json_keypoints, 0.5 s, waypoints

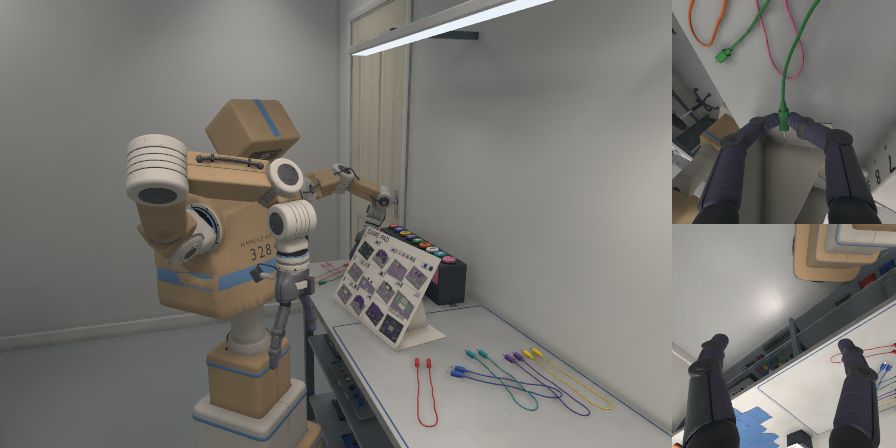R 338 -319 270, 0 0 -100, 0 100 0, 126, tips 0 -74 146, 0 74 147. L 112 599 78, -15 -43 -89, 76 52 -38, 4, tips 0 10 144, 0 -10 145. Base. Camera 723 -995 699, -39 89 -25, 91 40 0
{"right": {"points": [338.0, -318.6, 390.2, 337.8, -391.7, 270.2, 337.8, -245.6, 270.1], "thumb": [0.0, -74.4, 146.1], "index": [0.0, 73.7, 146.7]}, "left": {"points": [130.1, 650.8, 184.9, 121.3, 605.4, 73.5, 103.0, 592.9, 82.6], "thumb": [0.0, 10.2, 144.4], "index": [0.0, -10.3, 145.1]}, "base": [0.0, 0.0, 0.000]}

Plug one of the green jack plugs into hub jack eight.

{"right": {"points": [338.4, -318.4, 390.0, 338.0, -391.4, 270.0, 338.0, -245.3, 270.0], "index": [0.0, 73.6, 146.8]}, "left": {"points": [157.8, 645.3, 195.0, 174.7, 608.6, 81.6, 169.7, 590.5, 88.5], "thumb": [0.0, -19.6, 125.5], "index": [0.0, 32.6, 112.2]}, "base": [0.0, 0.1, 0.000]}
